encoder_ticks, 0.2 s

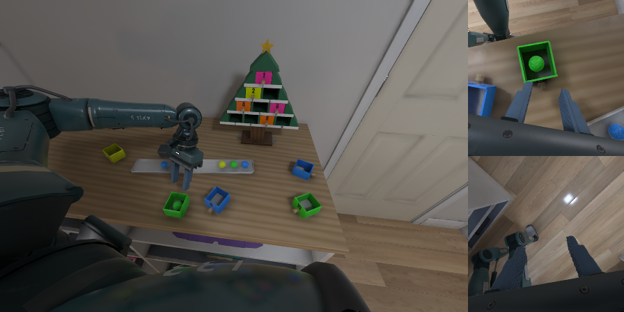R joints 19 125 -41 134 104 -56 36, 248 -420 118, -1 0 -100, -26 -97 1, 60. L joints 90 67 -103 110 -81 97 34, 331 332 65, -40 5 -92, 15 99 0, 40. Torso joints 404. Base. Head 26 43. Camera 104 36 487, 66 32 -68, 44 -90 0
2266,3470,1577,3571,3236,1411,2457,60,3067,2812,872,3301,1123,3146,2439,40,404,0,0,2048,2343,2537

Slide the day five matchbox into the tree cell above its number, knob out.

2267,3470,1577,3571,3238,1410,2456,60,3059,2791,867,3185,1224,3151,2540,40,404,0,0,2048,2343,2537
